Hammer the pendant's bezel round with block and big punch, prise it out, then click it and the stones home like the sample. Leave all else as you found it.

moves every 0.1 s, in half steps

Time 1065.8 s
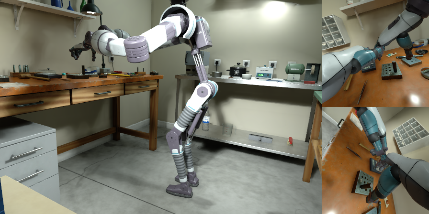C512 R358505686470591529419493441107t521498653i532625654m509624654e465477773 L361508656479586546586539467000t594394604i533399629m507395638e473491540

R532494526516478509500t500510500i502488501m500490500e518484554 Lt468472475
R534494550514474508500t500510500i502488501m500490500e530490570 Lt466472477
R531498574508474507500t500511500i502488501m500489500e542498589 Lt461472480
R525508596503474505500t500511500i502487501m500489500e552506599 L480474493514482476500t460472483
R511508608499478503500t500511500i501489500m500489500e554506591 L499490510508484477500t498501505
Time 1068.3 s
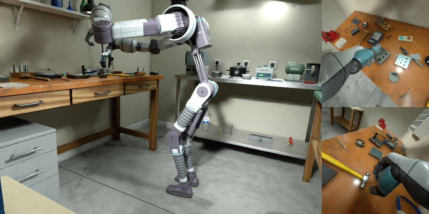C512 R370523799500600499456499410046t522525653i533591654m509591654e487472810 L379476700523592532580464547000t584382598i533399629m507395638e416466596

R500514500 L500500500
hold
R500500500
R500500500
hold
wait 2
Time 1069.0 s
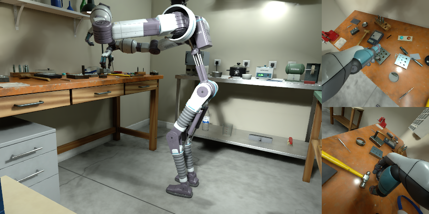C512 R370525799500600500456500410046t522525653i533591654m509591654e487473810 L379476700523592532580464547000t584382598i533399629m507395638e416466596

R506504494t500502500i500498500m500498500
R516508487500502500500t500508499i500497500m500497500
R526514477t500501500i500499500m500500501
R536516469500502500500t500505500i500498500m500498500
R540520464500504500500t500497500i500500501m501500500e548526533
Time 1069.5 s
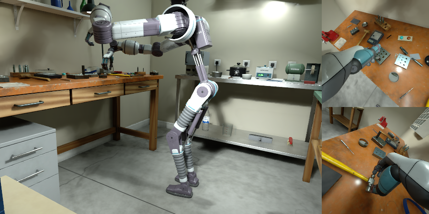C512 R376528794500600501454501411039t522530653i533589654m509589654e494478815 L379476700523592532580464547000t584382598i533399629m507395638e416466596

R541522466t500498500i500500501e547524531
R532524471498502501500i500501500m500501500e535522522
R521528480
R510528490
R503528496
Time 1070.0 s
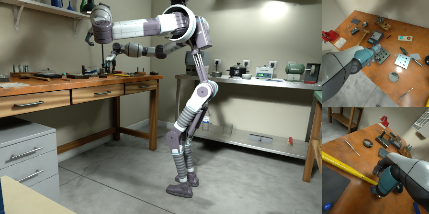C512 R383535788500600500453500412042t521527653i533590655m509589654e502484820 L379476700523592532580464547000t584382598i533399629m507395638e416466596

R500522500
R500516500
hold
hold
hold
R500500500
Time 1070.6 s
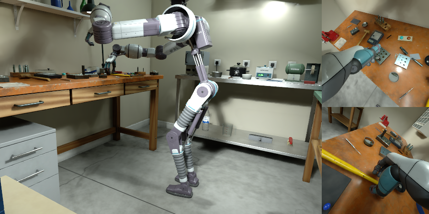C512 R383537788500600500453500412042t521527653i533590655m509589654e502485819 L379476700523592532580464547000t584382598i533399629m507395638e416466596

hold
R500502500
R501504502
R501508502
R500508500
R502506499
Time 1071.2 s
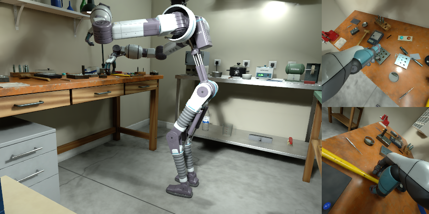C512 R383539788500600500453500412042t521527653i533590655m509589654e503486819 L379476700523592532580464547000t584382598i533399629m507395638e416466596

R500506500
R500506500
R500506500
R500506500
R500506500
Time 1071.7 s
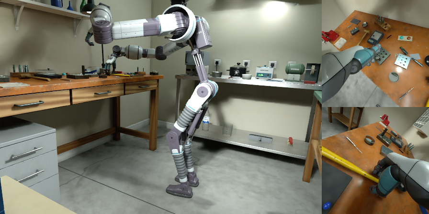C512 R383540788500600500453500412042t521527653i533589655m509589654e503487819 L379476700523592532581464547000t584382598i533399629m507395638e416466596

R500500500
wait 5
Rt500501500i500498500m500499500
Rt500504500i500495500m500496500
Ri500495500m500495500
Rt500504500i500495500m500495500
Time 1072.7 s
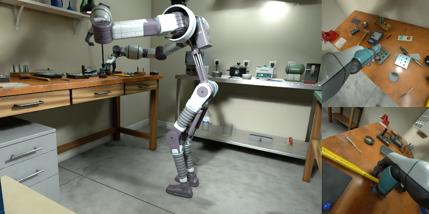C512 R383540788500600500453500412036t522530653i533585655m509586654e503487819 L379476700523592532580464547000t584382598i533399629m507395638e416466596

Rt500503500i500495500m500495500
Rt500503500i500495500m500495500
Rt500503500i500495500m500495500
Rt500503500i500495500m500495500
Rt500504500i500495500m500495500
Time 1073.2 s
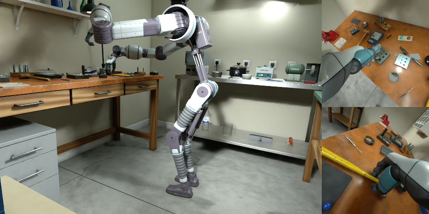C512 R383540788500600500453500412024t522534653i533578655m509578654e503487819 L379476700523592532580464547000t584382598i533399629m507395638e416466596

Ri500494500m500499500
R500500500t500504500i500500499m500501500
Rt500504500
Rt499504500i500502500
Rt499504500
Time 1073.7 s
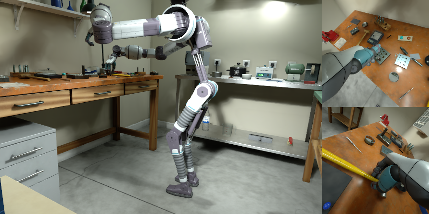C512 R383540788500600500453500412017t521540653i534577655m509578655e503487819 L379476700523592532580464547000t584382598i533399629m507395638e416466596

Rt500504500i500501500
Rt501515496i499493498m500492497
Rt504532487i498484494m499484493
Rt506546475i496476490m498477488
Rt506544476
Rt506544476i496475490m498477488
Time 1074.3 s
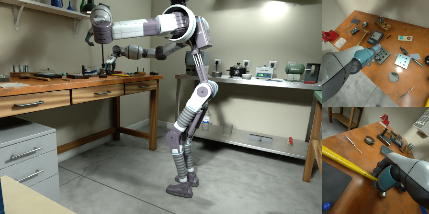C512 R383540788500600500453500412010t521545652i532575654m508576654e503487819 L379476700523592532580464547000t584382598i533399629m507395638e416466596

R500500500
hold
R500502500
R500502500500502500500
hold
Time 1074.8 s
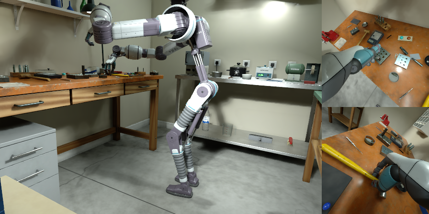C512 R383540788500600500453500412010t521545652i532576654m502574653e502487819 L379476700523592532580464547000t584382598i533399629m507395638e416466596

hold
R501502502500500500500
hold
Rt506543477i498473489m505478489
hold
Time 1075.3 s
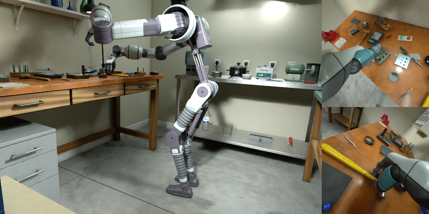C512 R383540788500600500452500412010t523545652i534575655m507575653e502487819 L379476700523592532580464547000t584382598i533399629m507395638e416466596

hold
R502500499t502544477i494475489m498479490
R500494500
R500482500
R500466500
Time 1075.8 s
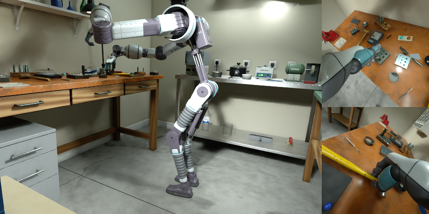C512 R383538788500600500452500412010t522545652i534574654m509576654e503486819 L379476700523592532580464547000t584382598i533399629m507395638e416466596

R499448498m499477488
R499432498
R498428496496502505500
R496436493492506507500t505544476m494479489e509484513
R492450490485510510500e517498514
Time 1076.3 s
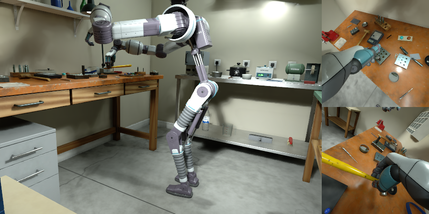C512 R382522787497600496450495414009t518545652i534572654m514576654e503481822 L379476700523592532580464547000t584382598i533399629m507395638e416466596

R488458486481512515500t508544476i496479490m493477488e523512513
R486472483478514519500e531530510
R485476481476516522500t510544477e534538509
R487478480474516523500
R487478480474516523500
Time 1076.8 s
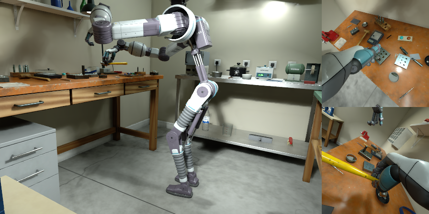C512 R377514781477594476442467426009t518545652i534572654m512576654e511489824 L379476700523592532580464547000t584382598i533399629m507395638e416466596

R486480478474516523500t511544476m495476487
R486482478476516522500
R486482478475516521500
R486482478473516522500i495476489m504481491
R487482475474516523500t506545476i495473488m505485492 Le500492496
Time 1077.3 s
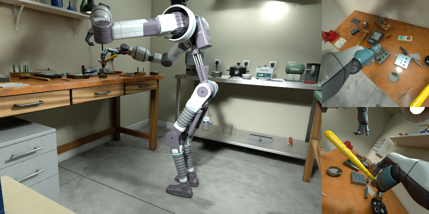C512 R372508774454580460441439446007t524546652i531576654m508571653e518502821 L379476700523592532580464547000t584382598i533399629m507395638e416466596

R487484475474518523500 L500498500e499484494
R485482476474518523500t504542478m498482490 L498492505e497478499
R486484474476516522500t504535480i502480492m497482490 L497492515e493476508
R483488473476516522500m498486493 L489496534e488472520
R484494475475516521500t498489505i506506502m502511507 L482506546e486470528
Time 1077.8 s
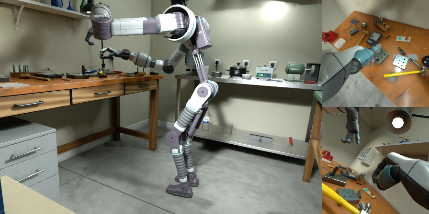C512 R367502767433557453450418472000t524559648i530571653m507555645e523518811 L377475705523592532580464547000t584382598i533399629m507395638e414460598

R490494485484510513500t497491505i505502501m503513509 L486504533e491478521
Rt497493505i503499501m502508507
R499498498499500503500m501499502 L502498499
Ri500496500
Rt500501500i500495500m500498500
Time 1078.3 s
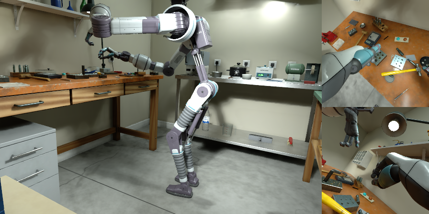C512 R366501766429552452453415477000t522551654i534570655m509565655e523524805 L376475707523592532580464547000t584382598i533399629m507395638e413457600

Ri500495500
Rt500499500i500497500m500501500
R500502500501500497500t500495500i500502500m500505500
R500504500502502495500t500492500i500507500m500508500
R500508500505504488500t500490500i500510500m500510500
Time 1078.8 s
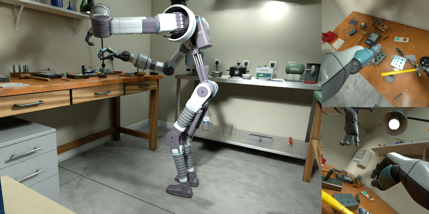C512 R366503766430555453450417477006t521545654i534571655m509571655e524523807 L376475707523592532580464547000t584382598i533399629m507395638e413457600

R502514499509506484500t500489500i500511500m500511500
R503518501511508478500t500489500i500511500m500511500
R502524499512510473500t500489500i500511500m500511500
R501526502513510470500t500491500i500508500m500508500
R501528502513510470500
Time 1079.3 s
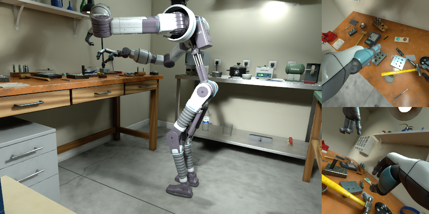C512 R367510766442574466430433474038t521529654i534587655m509587654e524504822 L376475708523592532580464547000t584382598i533399629m507395638e413457600

R501530502513512470500
R500526500515512469500
R499526498515512469500e470474498
R498526501513510470500e468474495
R499526503511510474500
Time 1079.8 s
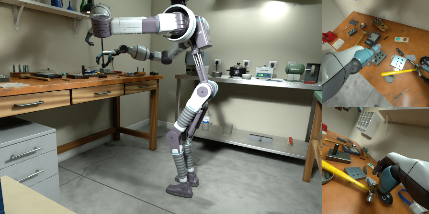C512 R367518767462591481412459475040t521528654i534588655m509588654e517497823 L376475707523592532580464547000t584382598i533399629m507395638e413457600

R498524501509508479500
R499526498507506484500
R500522500506504490500
R500518500
R500514500
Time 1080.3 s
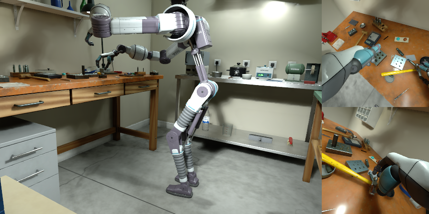C512 R368525768471595487408469477040t521528654i534588655m509588654e513496821 L376475707523592532580464547000t584382598i533399629m507395638e413457600

R502512499
R500506500
R500504500
hold
hold
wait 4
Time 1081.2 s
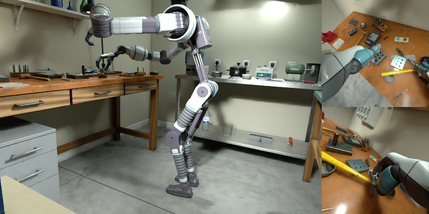C512 R368526768471595487408469477040t521528654i534588655m509588654e513497821 L376475708523592532580464547000t584382598i533399629m507395638e413457600

R496504493t500501500i500499500m500499500
R493512483
R489520476
R486526474
R486530478
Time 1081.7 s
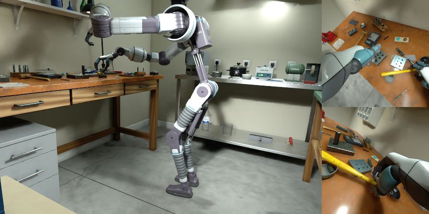C512 R365531762471595487408469477038t521528654i534587655m509587654e511499818 L376475707523592532580464547000t584382598i533399629m507395638e413457600

R488530486
R491526496
R493520499t500503500i500498500m500498500
R496514497t500506500i500495500m500495500
R499508498t500506500i500495500m500495500
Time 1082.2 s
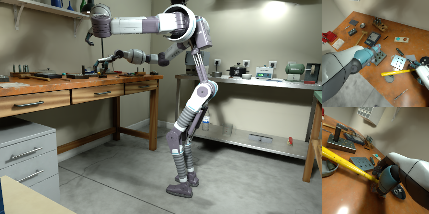C512 R363536761471595487408469477031t521532654i534584655m509584654e509502815 L376475708523592532580464547000t584382598i533399629m507395638e413457600

Rt500505500i500495500m500495500
Rt500505500i500495500m500495500
Rt500505500i500495500m500495500
Rt500505500i500495500m500495500
Rt500505500i500495500m500495500
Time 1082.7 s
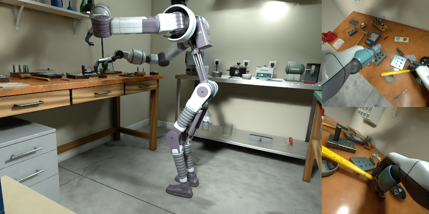C512 R363537761471595487408469477016t522540654i534576655m509576655e509502815 L376475708523592532580464547000t584382598i533399629m507395638e413457600

Rt500505500i500495500m500495500
Rt500500499i500497500m500499500
Rt501519494i498491497m499492496
Rt504537484i497483493m499484491
Rt507550474i496476489m498478488
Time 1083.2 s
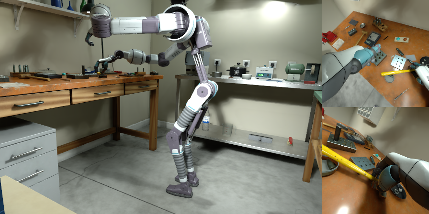C512 R363537761471595487408469477010t522543653i533573655m509573654e509502815 L376475708523592532580464547000t584382598i533399629m507395638e413457600

R498498501500498500500t507548474
Rm499478488
R500496500i495476489
Rt507546475i495475488
Rt506527484i496481491m503493497
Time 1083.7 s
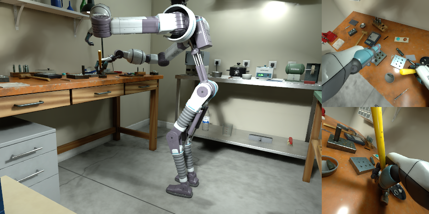C512 R363536761471595487408469476000t521570642i534566652m506556645e509501815 L376475707523592532580464547000t584382598i533399629m507395638e413457600

Rt506522487m502495499
Rt505516491i495484493
R500502500t502512494i494485494m500497500
Rt501507497i495487495m500499501
R500500500t501502500i495489496m500501502
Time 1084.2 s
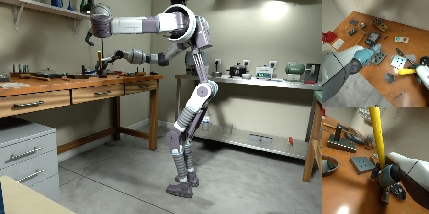C512 R363537761471595487408469476000t524572643i535567653m507556646e509502815 L376475707523592532580464547000t584382598i533399629m507395638e413457600

R500494500t500496503i496491497m501504504
R500490500t500492505i496493498m501506505
R501482502500498500500t500491505i497492498
R502474504500496500500
R507470508500492500500t500492504
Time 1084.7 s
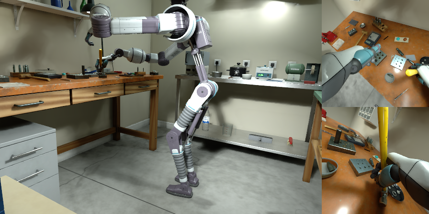C512 R363532762472595486408469475000t524571644i536568654m507555647e509500816 L376475708523592532580464547000t584382598i533399629m507395638e413457600

R510472515500484500500t500494504i496491497
R517478523500476500500t500497502i496490496m501504503
R521482530500468500500t500499500i495488495m501503502
R523486533500464500500t501502499i495487495m500501501
R523488533500462500500t501505498i495486494m500500501
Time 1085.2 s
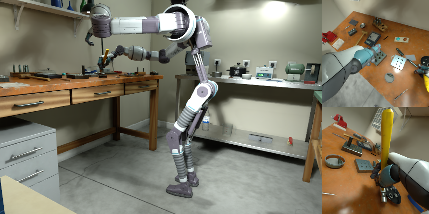C512 R369528768476595480418469451000t523570644i535568654m507555647e511494820 L376475708523592532580464547000t584382598i533399629m507395638e413457600

R524496535499462498500t501506497i495485494m500500501
R523500533499462498500
R525504532500460500500t502507497
R525510532500460500500
R522514531499464498500m500499501
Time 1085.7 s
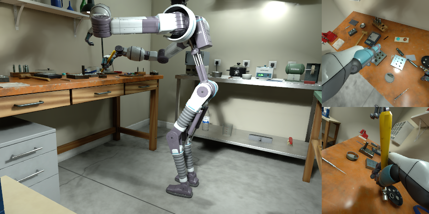C512 R375529777484595472441468426000t523571644i535568654m507555647e508494819 L376475707523592532580464547000t584382598i533399629m507395638e413457600

R520518528499468498500e474488487
R515520524502474499500
R511522517502480499500t502507496i495484494m501499500
R507520508499488498500
R502514504t501505498i496486494m501500501
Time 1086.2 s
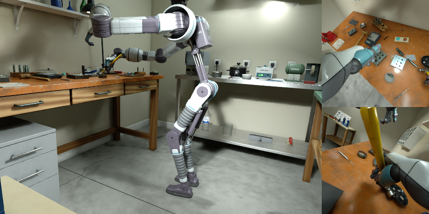C512 R379534781490595469455468416000t524571645i535568655m508555647e503493815 L376475708523592532580464547000t584382598i533399629m507395638e413457600

Rt500501500i496487495m500502502
R500502500502500499500t499495502i496491496m501505503
Rt499492504i496493497m501506504
hold
hold
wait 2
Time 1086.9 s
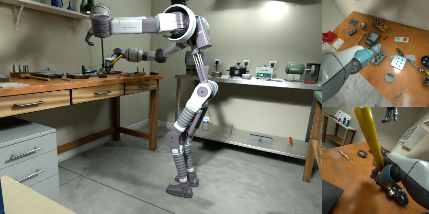C512 R379534781490595470455469416000t524570645i536568655m507555648e503493815 L376475708523592532580464547000t584382598i533399629m507395638e413457600

R498498501
hold
hold
hold
R498498496504498498500
R496498493508498498500
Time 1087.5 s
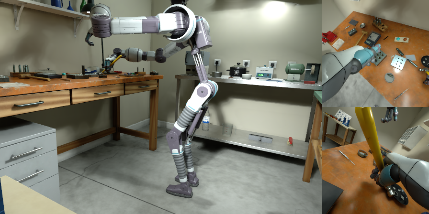C512 R379534781491595471455470416000t524570645i536568655m507555648e502492815 L376475708523592532580464547000t584382598i533399629m507395638e413457600

R493498488514496497500t499494503i496491497
R491500484519496494500
R488498482522494495500t500497502i496489496m501504503
R490500485519494494500t500501500i495487495m500502502
Rt501504498i495486494m500501501
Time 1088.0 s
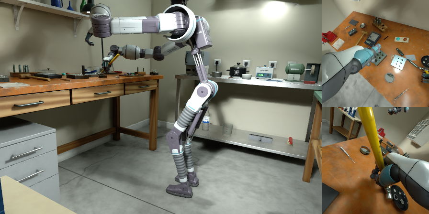C512 R376534778496599486458486410000t523570645i536568655m507555648e496487813 L376475707523592532580464547000t584382598i533399629m507395638e413457600

Rt501507496i495484493m500499500
Rt502508496i495483493m500499500
Rt501505498i495486495m501500501
Rt500499501i496490496m501503503
Rt500494503i497493498m501505504
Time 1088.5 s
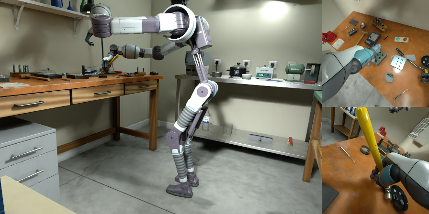C512 R376534778497599487459487410000t524570645i536568655m508555648e496487813 L376475708523592532580464547000t584382598i533399629m507395638e413457600

R499500498t499498501i498496498m500502501
R499500498502500499500t499500500i500499500m500500499
R499500498504498500500t500499500m500501500
R498498496506498499500i499499499m500501500
R497498495508498498500t499498500i498500499m500502500
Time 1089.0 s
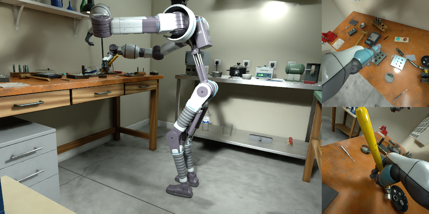C512 R376534777497599490459490409000t524570645i537569655m507555647e495486812 L376475708523592532580464547000t584382598i533399629m507395638e413457600

R497500495508496498500t499496501i499501499m500503501
R497500495508496498500t499494501i500501500m500504501
R497500495508496498500t498493501i500501501m499504501
R497500495508496498500t498493502i500502501
R498502496508498498500t498492502
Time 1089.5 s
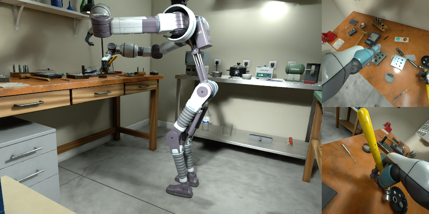C512 R375534776499600498462497407000t523569643i537571655m507555645e492483811 L376475708523592532580464547000t584382598i533399629m507395638e413457600

R496506497t498492503
R496508500m499504502
R496512502502500499500t499494503m499504502
R497512504t499494503m500504502
R496512502t499498501m500504502
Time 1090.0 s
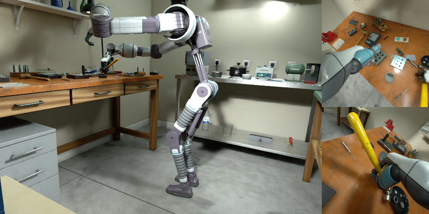C512 R375537776500600500463500407000t523566644i537572656m506558647e491483809 L376475707523592532580464547000t584382598i533399629m507395638e413457600

R496510502t497479508i497495500m503515508
R497508499t498483506i497493498m502512506
R498506501t498488505i497493498m502508504
Ri499498499
Rt500505499m500499500
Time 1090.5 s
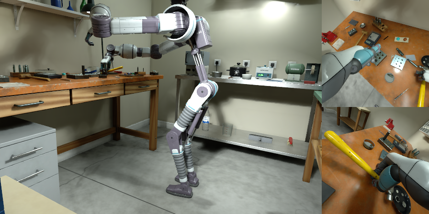C512 R374539777500600500462500407000t522549651i534566654m508570653e490484808 L376475708523592532580464547000t584382598i533399629m507395638e413457600

Rt501508498i499499499m500497499
hold
hold
Rt500504499
Rt500502500i500499500m500500501
